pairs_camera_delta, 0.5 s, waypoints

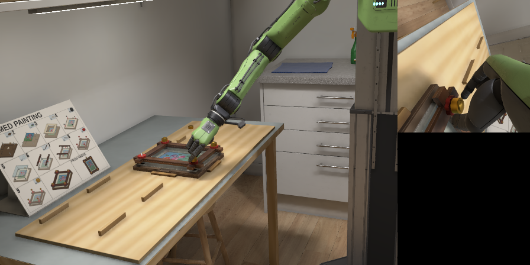R -17 83 1624, -45 75 48, -41 30 -86, 16, tips 15 25 124, 15 69 125, 6 44 70, -10 40 66. Base. Camera 648, -7 -95 -30

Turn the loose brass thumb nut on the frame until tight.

position x=+3 y=+1 z=+2 rotation rx=-0.5 ry=-37.1 rz=+4.5 grip=-1 thumb thumb_x=+0 thumb_y=+0 thumb_z=+0 index index_x=+0 index_y=-1 index_z=+0 middle middle_x=+0 middle_y=+0 middle_z=+3 ring ring_x=+0 ring_y=+0 ring_z=-1 | base forward=+0 left=+0 turn_left=+0.0
